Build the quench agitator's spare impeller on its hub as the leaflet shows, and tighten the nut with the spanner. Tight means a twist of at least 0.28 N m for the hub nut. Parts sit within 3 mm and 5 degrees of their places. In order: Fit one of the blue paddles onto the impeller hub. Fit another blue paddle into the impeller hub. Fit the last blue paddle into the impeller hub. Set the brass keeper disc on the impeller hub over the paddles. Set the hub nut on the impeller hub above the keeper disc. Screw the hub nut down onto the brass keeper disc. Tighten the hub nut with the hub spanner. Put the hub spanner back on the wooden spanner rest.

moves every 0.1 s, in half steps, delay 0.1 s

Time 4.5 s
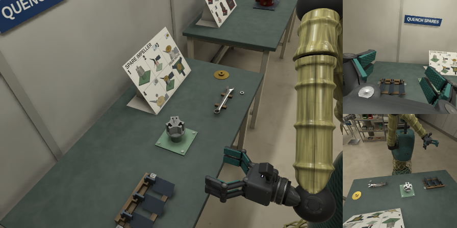C544 R516643351413506549550521584112e588571419

hold
R500496500
R500488500e500488500
R500476500e499476498
R502466499e499464498
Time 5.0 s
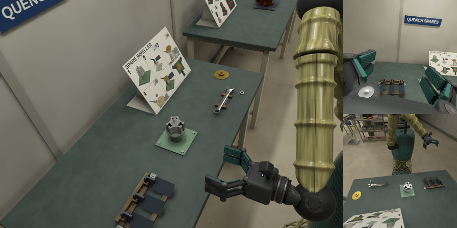C544 R516641352413506549550521584112e588568419

R502458499e501460502
R500448500e506456506
R500450500e505458504
R500458500e500460500
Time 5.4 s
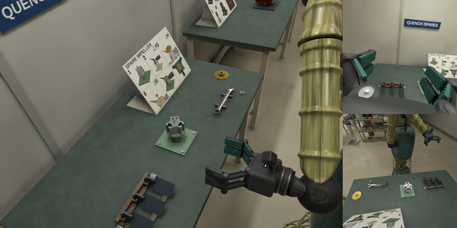C544 R516630352413506549550521584112e589559420

R500460500e499460498
R500458500e500458500
R500456500e500458500
R500458500e500458500
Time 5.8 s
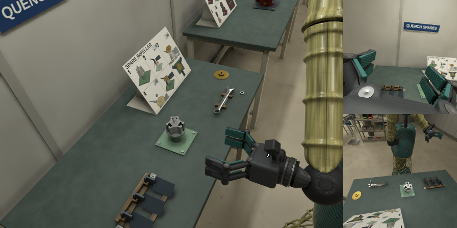C544 R516623352413506549550521584112e589553420

R499460498e499458498
R500460500e499458498
R500458500e499458498
R500456500e500458500
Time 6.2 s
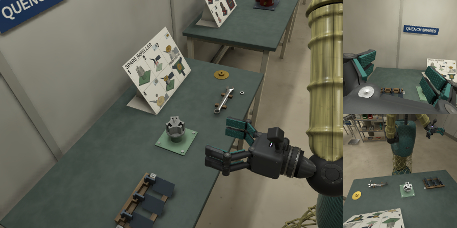C544 R516614352413506549550521584112e589544420

R500458500e500458500
R500458500e500458500
R502458499e500458500
R502460499e499458498
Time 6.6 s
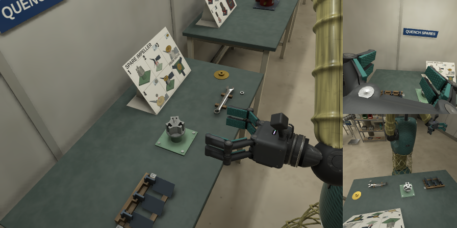C544 R516604352413506549549521584112e589535420

R500462500e499458498
R499466498e495460496
R499476498e494468494
R500488500e496482498
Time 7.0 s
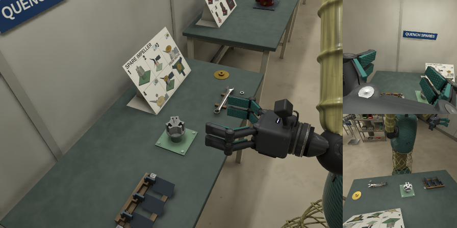C544 R516596351413506549549521584112e588524419

hold
hold
R494516509494498494496
R487536521489494488488
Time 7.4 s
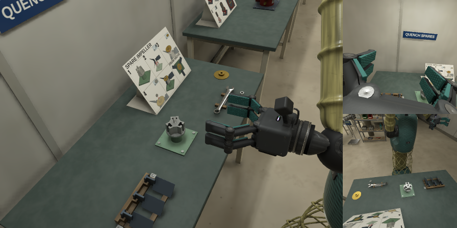C544 R516597352413508549549522584108e587524420

R475562538481490479500
R469584550475486474491
R466596557472482469500
R464600558469480468491
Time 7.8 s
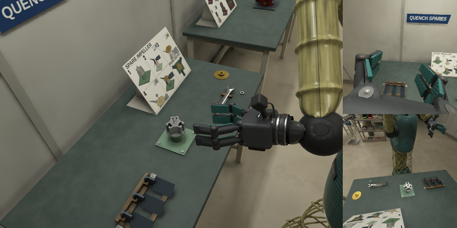C544 R511611360412528539546526585090e582531435

R464602558469480468500
R464602558467480469491
R466600557468478471500
R466600557468476471490
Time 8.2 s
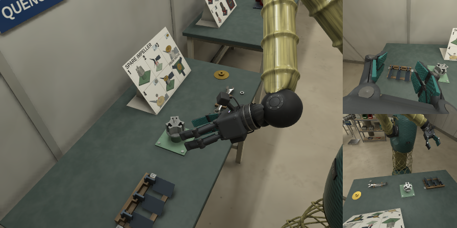C544 R503633373418554518541536584072e577552465

R466600557467476472500
R464600558465476473491
R463600556464476476500
R464600558464476476491
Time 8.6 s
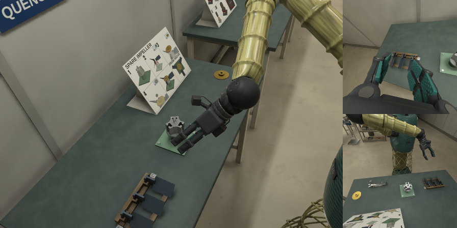C544 R494658386432572485535550579053e585583498

R466598557464476476500
R466596557464478479492
R467588551466480482500e526582543
R469578547470480484500e515588533
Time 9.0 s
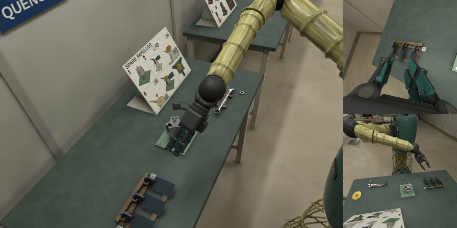C544 R488676397447574460533562572036e591597508

R469578540471482486494e507600529
R469588533472484487500e494596516
R472594519479488490500e485584506
R476588500487492495500e471574493
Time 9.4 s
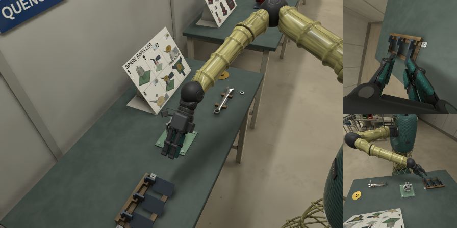C544 R481697405462568438531573561030e591621513

R483576485e472560490
R488556482e476540490
R493536486e482518491
R497516492500500500500e488504493
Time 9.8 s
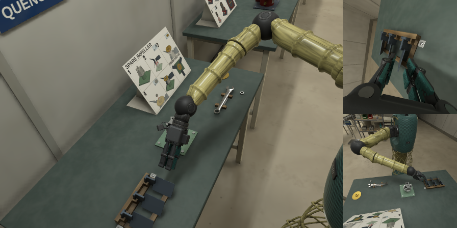C544 R478710402464567435531574560030e586631511

hold
hold
hold
R496510491
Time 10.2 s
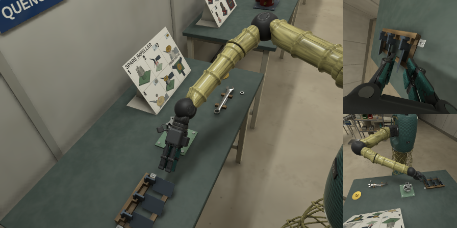C544 R478710402464567435531574560030e585631511

R492522481
R487530473
R484532470
R486532468
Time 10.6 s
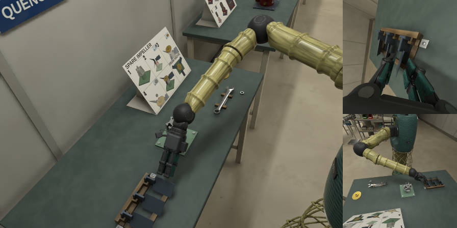C544 R475716397464567435531574560030e580633508

R485530471
R486526476
R490520478
R495510486
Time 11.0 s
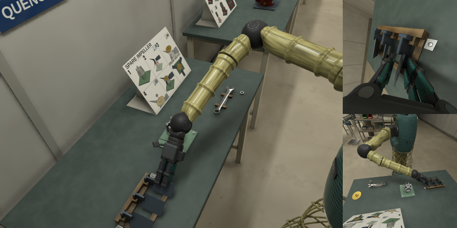C544 R472722392464567435531574560030e574635504

hold
hold
R500500500500498500470
hold
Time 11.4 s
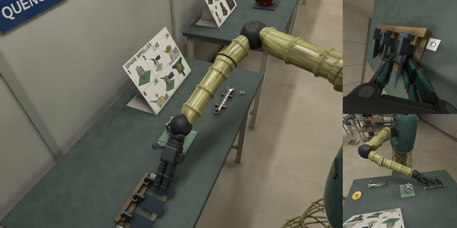C544 R472722391464567435531574560030e573635503

R499500498500500500500
hold
hold
hold
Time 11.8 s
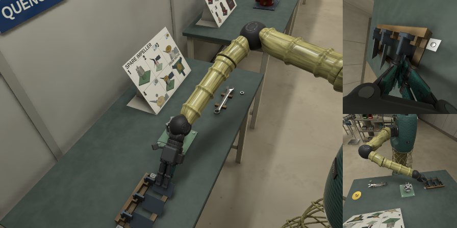C544 R472723391464567435531574560003e573636503

R500494500
R500480500
R501460502
R503440505
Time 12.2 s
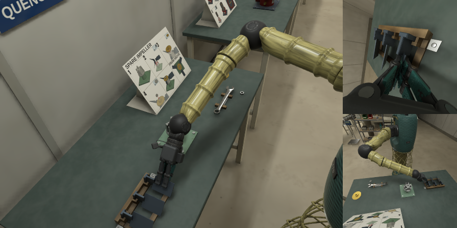C544 R472719391464567435531574560003e574634504

R508422509
R516408523
R523402538502500499500
R532402548
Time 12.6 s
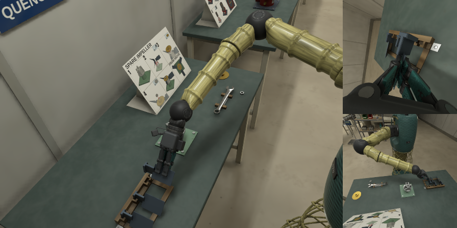C544 R475701396464568436531574560003e581624508

R537404555502500499500
R542420566
R550436577502498499500
R558460589501498497500
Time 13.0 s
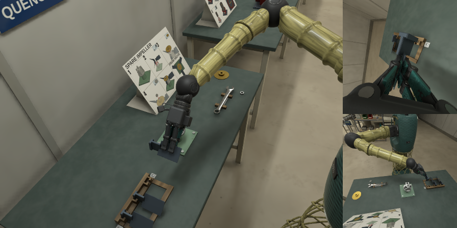C544 R484683410464569437532573561003e598617517

R561480594501500497500
R563494597502500499500
R562498596
R562502596503500498500
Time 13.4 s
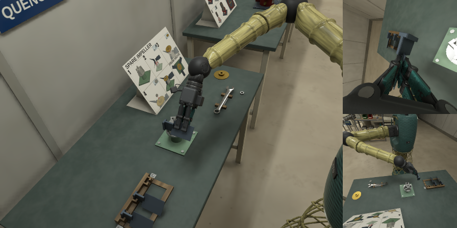C544 R497681430465569437532572561003e621620525

R560508589
R545528566
R528550541
R512554518501498497500
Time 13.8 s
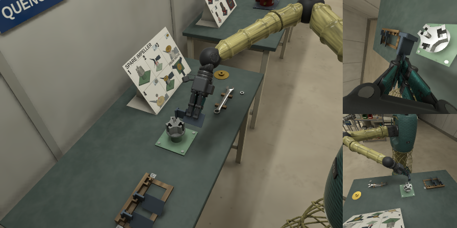C544 R507684444465570438533571562003e634623527

R503542505
R500520500
R502506499
hold
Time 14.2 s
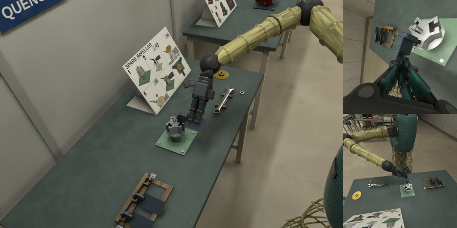C544 R508692446467571438534571562003e635626528

hold
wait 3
R501496497
hold
hold
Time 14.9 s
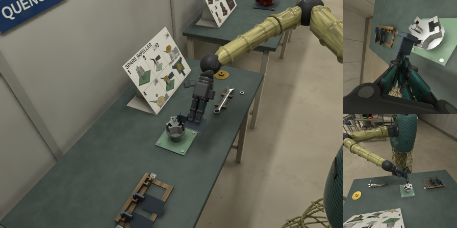C544 R508692446467571438534571562003e635626528

hold
R501500497
R501506497501500502500
R501508497
R502508496
R502510496
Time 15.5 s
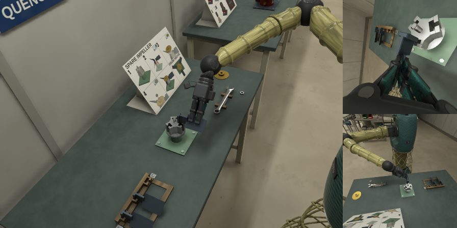C544 R508693445467571438533571562003e634626528

R502510499
R500508500503500501500
R500508500
R501508497
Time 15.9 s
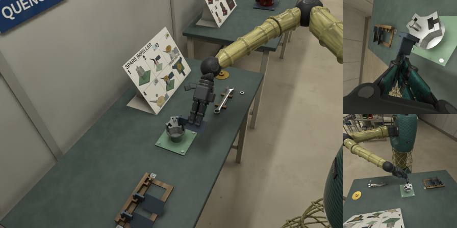C544 R508696445467571438534570563003e634627528

R501510497
R499508498
R500508500
R502508499
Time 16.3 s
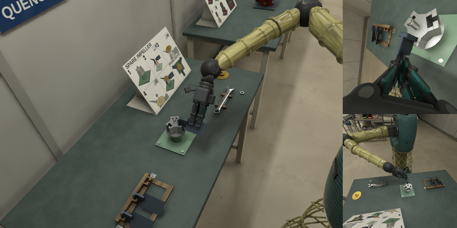C544 R508698445467572439534570563003e633628528

R502510499
R499510498
R499510498
R502508499
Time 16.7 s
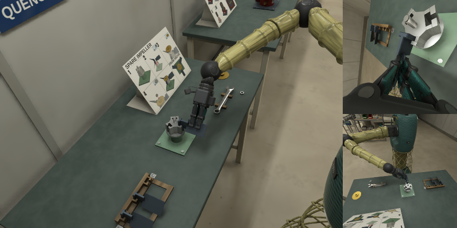C544 R508701445467572439534570563003e633628528

R502508499
R500510500
R499510498
R499510498
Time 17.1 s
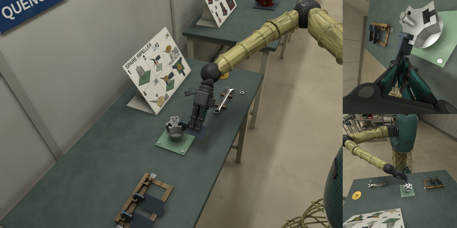C544 R508703445467572439534570563003e632629528

R502508499
R502508499
R500508500
R499510498
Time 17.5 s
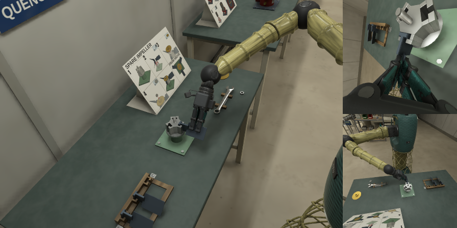C544 R508706445467572439533570563003e632630528

R502510499
R502508499
hold
hold
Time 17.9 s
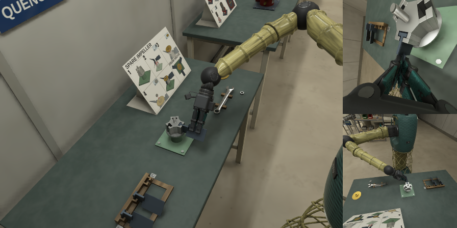C544 R508708445466572439533570563003e632631528

R499500498499500498516
hold
hold
hold
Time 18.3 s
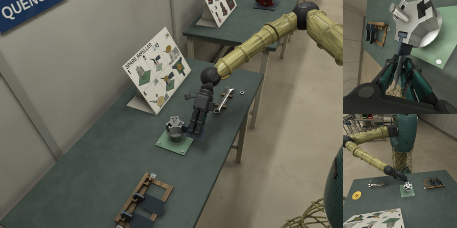C544 R508708445467571438534570563022e631631528

R503496501500500500504
R508484512
R513464523
R514432524
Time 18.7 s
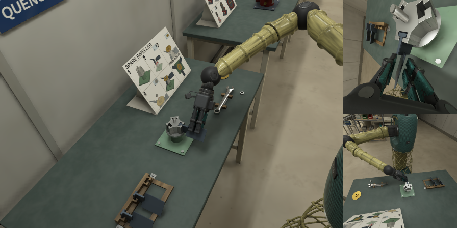C544 R509706446467571438534570563026e633630528

R508408516e537482504
R489404488
R469422454498498501503
R448462419498498501503
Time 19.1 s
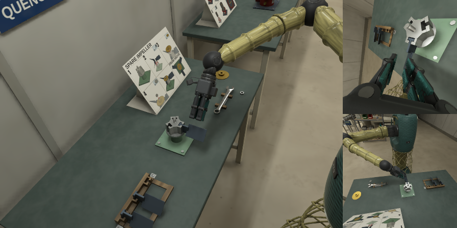C544 R509687448466571438533570563026e636625528

R437502400498500501500
R433520393497500502500
R433524393
R433524393497500502500
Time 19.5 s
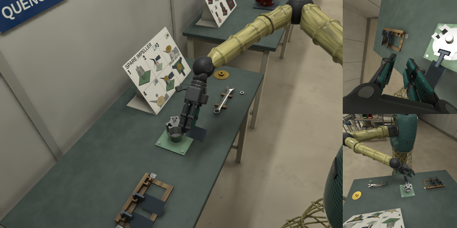C544 R497687430466570437532571562029e619622524

R433522393498500504500
R433524393498502504500
R434526395497502502500
R440536401497500502500
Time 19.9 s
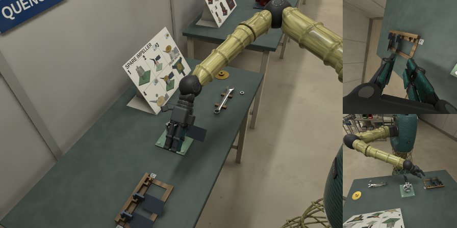C544 R481692405465568436531573561029e588620512

R445546412
R457560430499502503500
R471568447499502503500
R482562466
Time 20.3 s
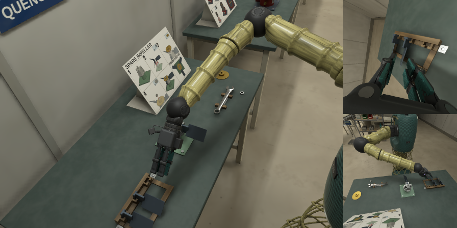C544 R470703388465567435531574560029e572624501

R489548481
R496526491
hold
R500502500
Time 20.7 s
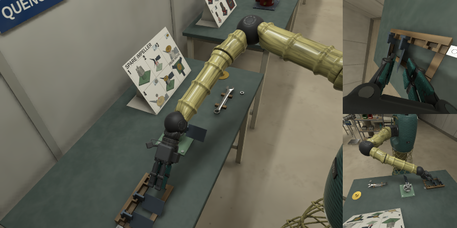C544 R468711384464567435530574560029e568627499

hold
hold
hold
hold
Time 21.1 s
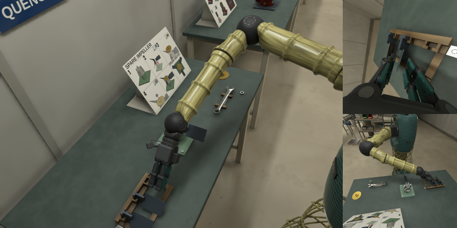C544 R468712384464567435530574560029e568627499

R500500500
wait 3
R494514487
R485528474
R481538465
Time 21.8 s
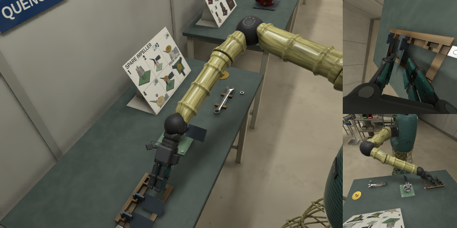C544 R468713382464567435530574560029e567628498

R480536463
R482532466
R485528471501500502471
R493516483
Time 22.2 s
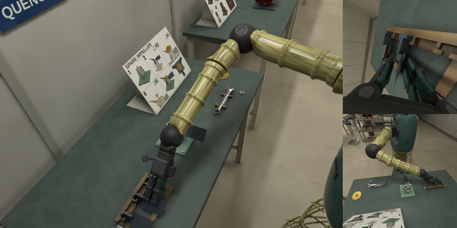C544 R463722374464567435530574560028e559633490

R497504495
hold
hold
hold
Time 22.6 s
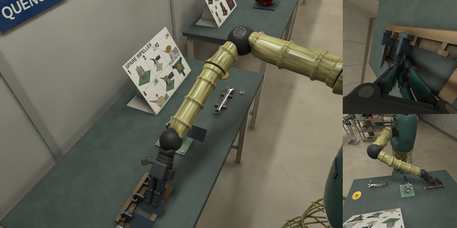C544 R463723374464567435530574560003e558633490

R500494500
R500480500
R501460502
R503440512500492500500
R505428528500482500500
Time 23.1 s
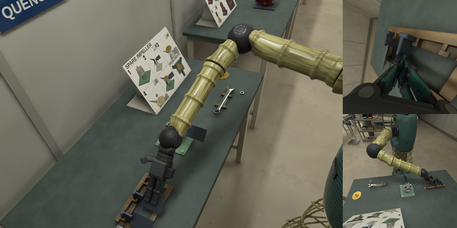C544 R463717374464567435530574560003e560630492

R509434557500466500500
R514444578500452500500
R518446591499442498500
R518442599500436500500
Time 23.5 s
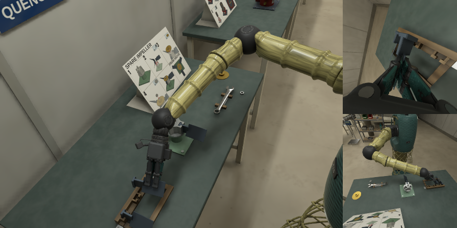C544 R465704387484568429512573567003e569641499

R519442603500434500500
R521442602500434500500
R519448603502434499500
R520452607502432499500
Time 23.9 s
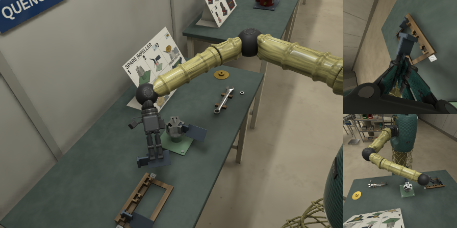C544 R469693406514568428484573567003e569641499

R521460609503432501500
R520466612503432501500
R521474616503432501500
R522482618502432499500
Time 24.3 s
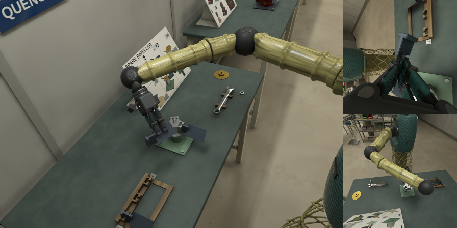C544 R474684433548570447451572550003e562635493

R520490607502438499500
R518496594503444501500e473386463
R516496588503448501500e474366455
R516494603504444502500e480380453
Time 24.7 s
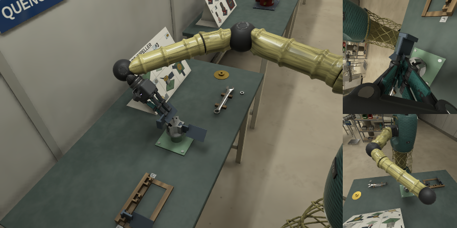C544 R478683454566570472435572526003e556618486

R517498614502442503500e486418466
R515522594501452502500e489452473
R511546563500466500500e485474474
R505550528502480499500e482488473
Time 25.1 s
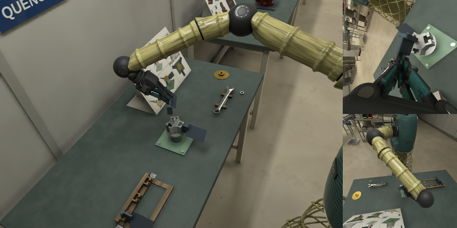C544 R481684473570571495429571503003e555607482

R500540507e485500481
R502524499e494504492
hold
hold
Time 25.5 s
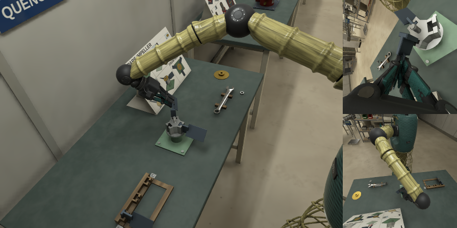C544 R482693477571571502429571498003e552606478

hold
R499498498
hold
hold
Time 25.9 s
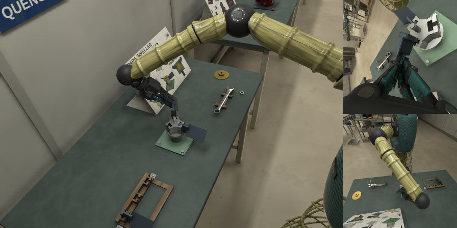C544 R482693477571571502429571498003e552606478

hold
hold
hold
R501496497
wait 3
